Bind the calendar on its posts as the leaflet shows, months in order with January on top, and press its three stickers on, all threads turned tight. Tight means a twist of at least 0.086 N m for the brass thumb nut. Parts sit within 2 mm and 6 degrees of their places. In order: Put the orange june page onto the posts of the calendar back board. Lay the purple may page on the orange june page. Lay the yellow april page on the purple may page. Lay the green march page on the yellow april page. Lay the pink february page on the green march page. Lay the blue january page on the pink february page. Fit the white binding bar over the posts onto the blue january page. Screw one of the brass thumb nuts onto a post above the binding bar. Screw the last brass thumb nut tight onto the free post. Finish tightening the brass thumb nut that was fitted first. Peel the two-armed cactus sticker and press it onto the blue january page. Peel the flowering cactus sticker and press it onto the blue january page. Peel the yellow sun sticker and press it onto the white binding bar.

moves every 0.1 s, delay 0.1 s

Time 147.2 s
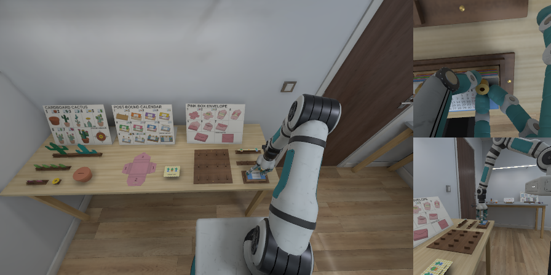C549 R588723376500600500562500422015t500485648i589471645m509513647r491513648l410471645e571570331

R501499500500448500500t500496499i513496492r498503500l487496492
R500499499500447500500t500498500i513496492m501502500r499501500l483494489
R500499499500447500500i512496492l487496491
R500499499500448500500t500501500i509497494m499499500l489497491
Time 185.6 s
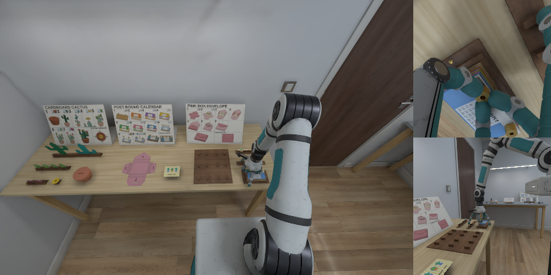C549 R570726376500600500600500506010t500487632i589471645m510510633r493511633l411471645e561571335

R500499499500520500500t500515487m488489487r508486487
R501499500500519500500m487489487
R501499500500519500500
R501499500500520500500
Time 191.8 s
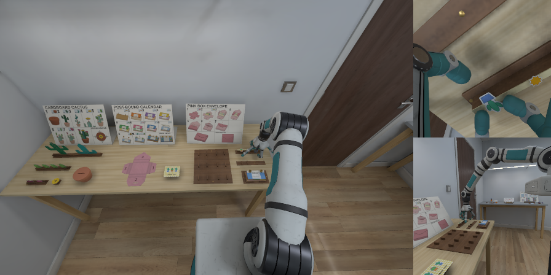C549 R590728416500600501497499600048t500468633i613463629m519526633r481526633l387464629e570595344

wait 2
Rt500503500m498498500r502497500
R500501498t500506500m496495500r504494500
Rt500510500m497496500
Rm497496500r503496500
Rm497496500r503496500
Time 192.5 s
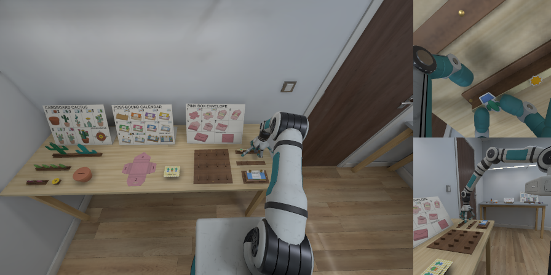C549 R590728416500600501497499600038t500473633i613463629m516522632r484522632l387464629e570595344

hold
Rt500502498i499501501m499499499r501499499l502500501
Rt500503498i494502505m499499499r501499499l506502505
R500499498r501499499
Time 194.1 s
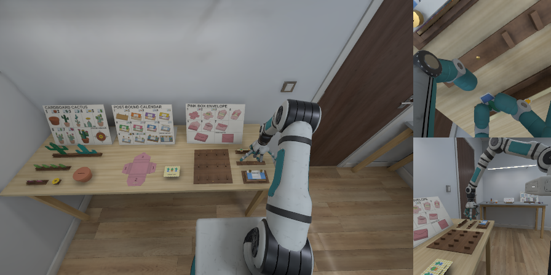C549 R583720399500600501497499600028t500478633i613464629m513518632r487518633l387463629e567578338

R484499460
R484499460
R484499460
R484499461
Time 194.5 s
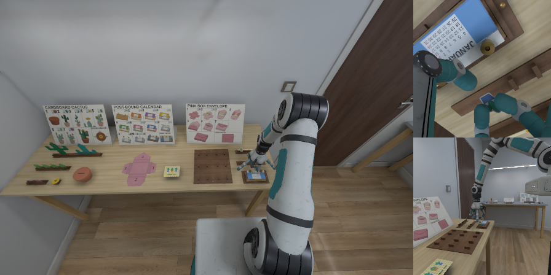C549 R576720382500600501497499600028t500478633i613464629m513518632r487518632l387463629e564569333

R485499461
R486504464
R488511470
R492516480
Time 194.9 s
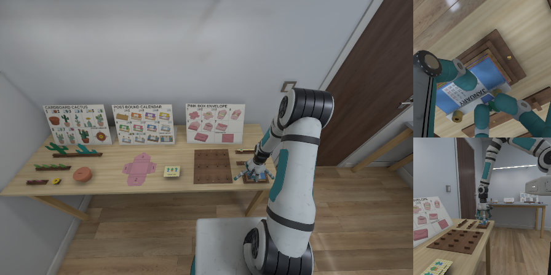C549 R570721367500600501497499600028t500478633i613464629m513518632r487518632l387463629e562563330

R497517491
R500512497
R501505499
hold
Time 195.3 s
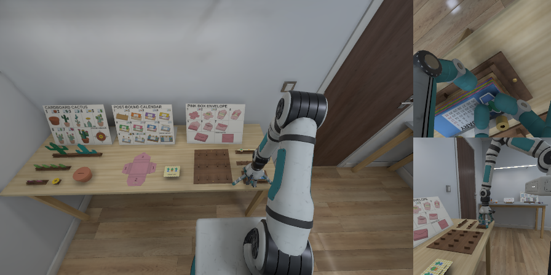C549 R569727363500600500497500600028t500478633i613464629m513518632r487518632l387463629e562567332

hold
R500500500500502500500
R499501500500503500500
R499501500500502500500
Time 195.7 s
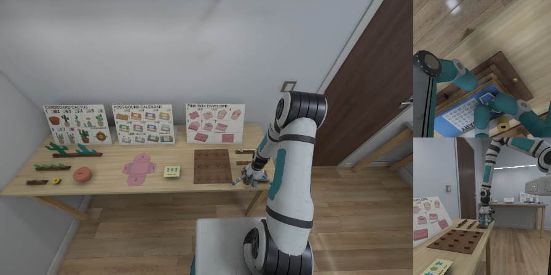C549 R569727364500600500499500600028t500478633i613464629m513518632r487518632l387463629e562567333

R500501499500501500500
R501502499
R501502499
hold
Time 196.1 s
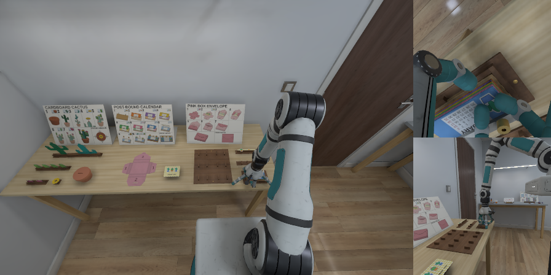C549 R569728364500600500500500600028t500478633i613464629m513517632r487517632l387463629e562568333

Rm500501501
Rr500501501
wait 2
R500500497t500496500m502505502r498505502
R500500495t500493500m505509502r495508502
R500500494t500490501m508512502r493512502
R501500495m508511502r492511502
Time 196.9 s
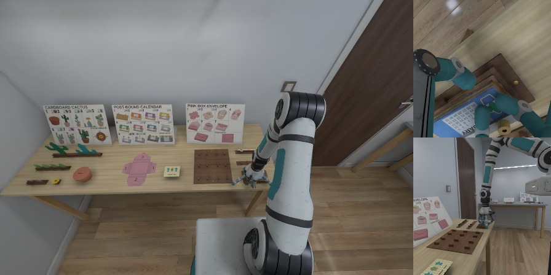C549 R568728363500600500500500600034t500474633i613464629m514520632r486520632l387463629e562568333

R501496497m507509502r493509502
R503493498t500499500m506507502r495507502
R508494500m501501500r499501500
R512497501m498496499r502496499
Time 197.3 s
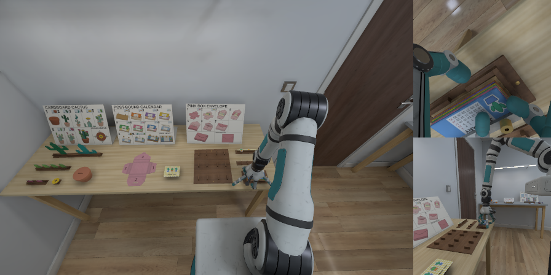C549 R569727362500600500500500600056t500467634i613464629m522531634r478531634l387463629e562567332

R511501501m497495499r503495499
R507504500
R503505500
R501504499m499499500
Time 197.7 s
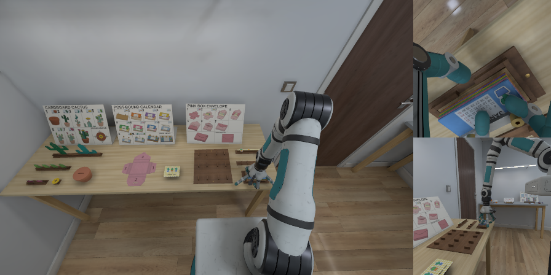C549 R573727362500600500500500600051t500468633i613464629m520528633r480527633l387463629e565567332

R500503499
Rm499500501
Rm499500502
hold
hold
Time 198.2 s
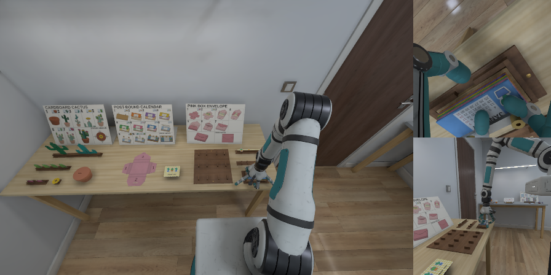C549 R573728363500600501500499600049t500467633i613464629m520526632r481526633l387463629e565568333

R501493498
R500484500m499501503
R498480513m500501501
R495481526
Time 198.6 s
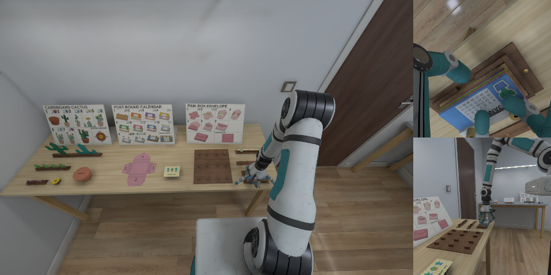C549 R573724363500600500500500600049t500467633i613464629m519526634r481527633l387463629e564566331

R492489539500499500500m500500499
R491496547500498500500
R491499550
R491499551500498500500
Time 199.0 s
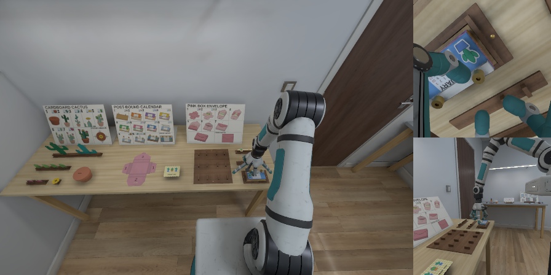C549 R570720381500600500499500600049t500468633i613464629m519527634r481527633l387463629e561567332

R490499550
R490499549
R491499546
R493500540
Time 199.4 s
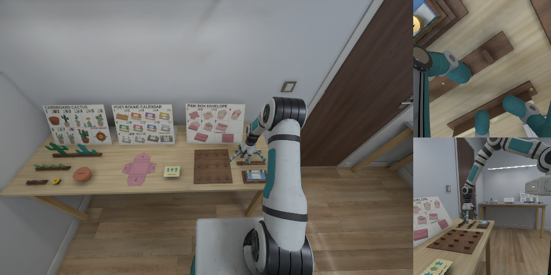C549 R565720403500600499497501600049t500468633i613464629m519526634r481527633l387463629e557576339

R494501530
R496502521
R499502510
hold
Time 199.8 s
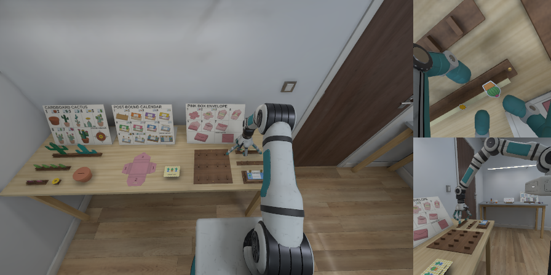C549 R563721415500600499497501600049t500468633i613464629m519527634r481527633l387463629e555585343

hold
hold
R500506499
R500513500
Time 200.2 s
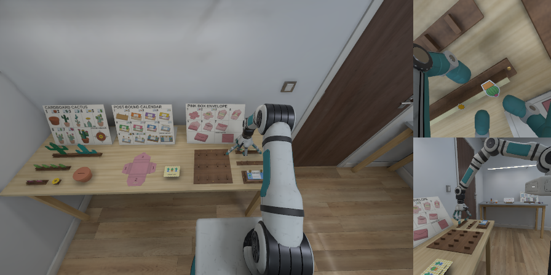C549 R563721415500600500497500600049t500468633i613464629m519527634r481527633l387463629e555586344

R500516499
R500514499
R500508499
R501504499
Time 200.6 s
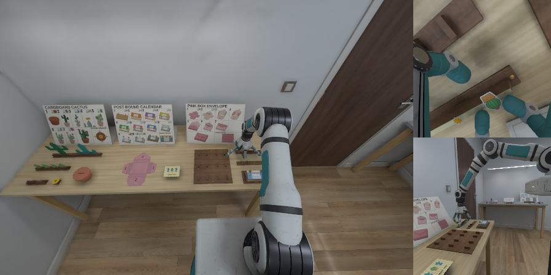C549 R563728415500600500497500600049t500468633i613464629m519526633r481527633l387463629e555590345

Rm501500500
hold
Rm501501501
hold
Rt500501499m499499500r501499500
Rt500505499m497496500r503496500
hold
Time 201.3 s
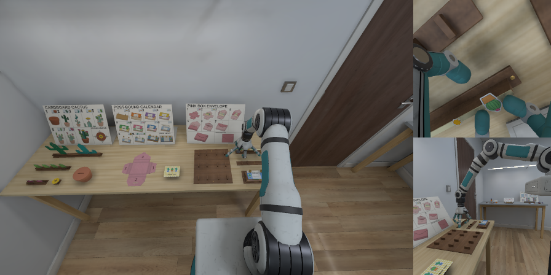C549 R563728415500600500497500600048t500468633i613464629m519525632r481526632l387463629e555591346

Rr503496500
Rm497497500r503496500
R500500498t500502500m497497500
Rt500505500r502497500
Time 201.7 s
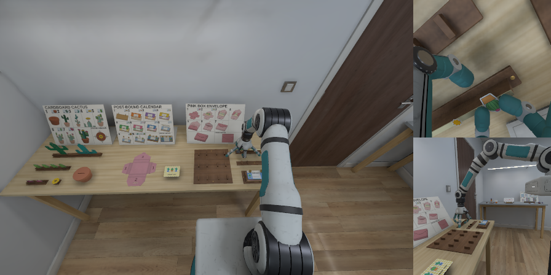C549 R563728415500600500497500600037t500472632i613464629m516521632r485521632l387463629e555591346

Rt500503499i499500501m500499500r500499500l502500502
Rt500503498i495501504m500499499r501499499l504501504
Rt500502498i494502505m499499499r501499499l506502505
Rt500502500i494502505l506502505
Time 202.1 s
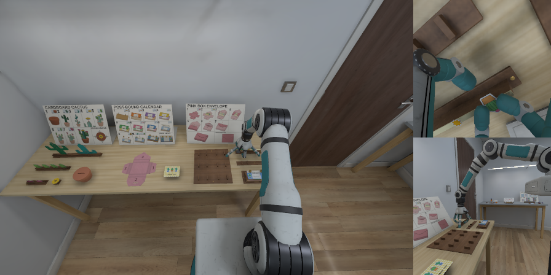C549 R563728415500600500497500600031t500477631i610464631m514519631r486519631l389464631e555591346

Rt500501500i494502504r501499500l506502505
Ri495502504l506502505
Ri495502504m499499500l506502504
Rt500501500r501499500l505502503
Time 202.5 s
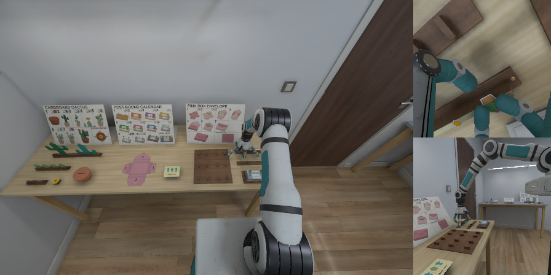C549 R563729415500600500497500600030t500478631i604466636m514519631r486518631l396466637e555591346

R500498499i496501503l503501502
R500497499i496501503l503501502
R501495499m499499500r501499500
R501494499t500498501i512496491m500500501r500501501l488496490
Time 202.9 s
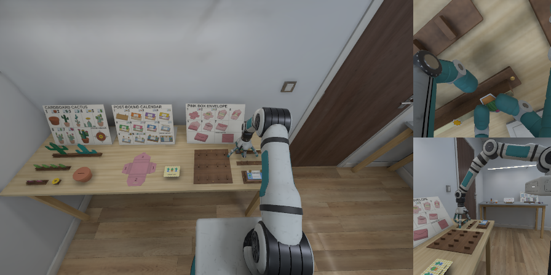C549 R563728415500600500497500600028t500479631i599468640m514518631r486518631l401468640e555591346

R501489499t500498502i512496491m500500502l488496491
R501484497i511496491r500501501l488496491
R506481488i505498495m499500501r500501501l494498495
R512483477
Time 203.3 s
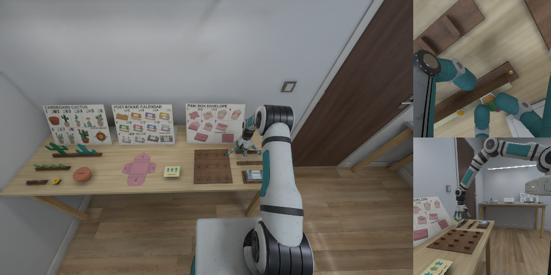C549 R563723414500600500497500600030t500477633i610464631m514518633r486519632l389464631e555587344

R517490468i503499497
R519496464l497499497
R520499462l497499497
R520499462l496499496
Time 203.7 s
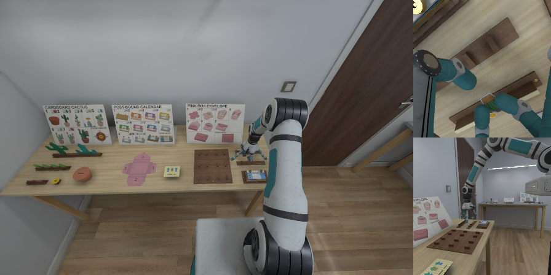C549 R570720401500600500497500600030t500477633i610464631m513519633r486519633l390464631e559577339

R520499461500501500500i503499497m500500499
R520499461
R520499461r501500500
R520500461
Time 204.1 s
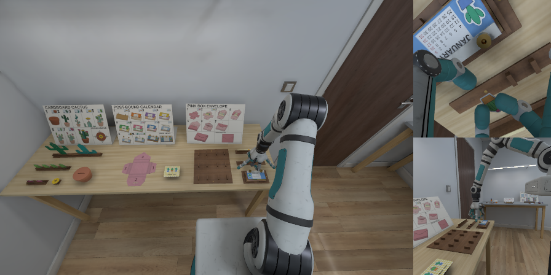C549 R579719384500600501498499600030t500477633i611464630m513518633r486519633l389464631e564570334

R520500461
R519501463r500499500
R516507468
R512514475
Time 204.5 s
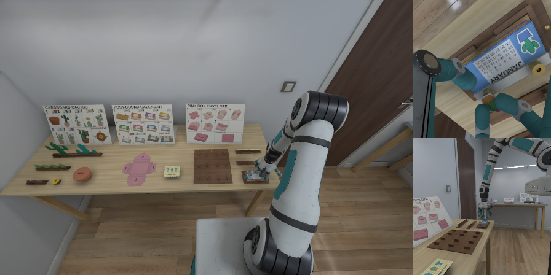C549 R587720369500600501498499600030t500477633i612463630m514519632r487519633l389464631e571565328

R507517486r500500499
R503515494
R500508498
R500502499
